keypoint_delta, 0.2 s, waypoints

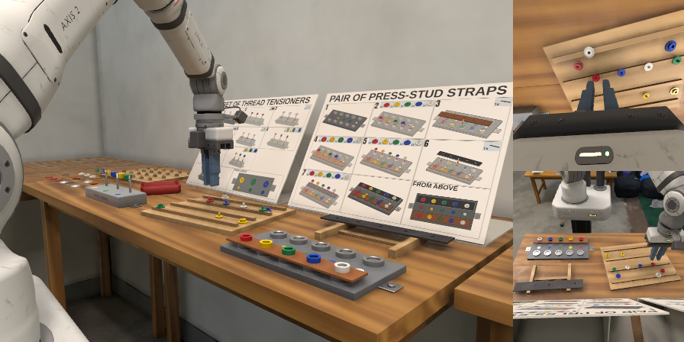R -106 144 919, 0 100 -1, 68 -1 -73, 14. Camera 212, 0 13 99, 100 2 0

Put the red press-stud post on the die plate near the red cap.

R498503503499499502499500502
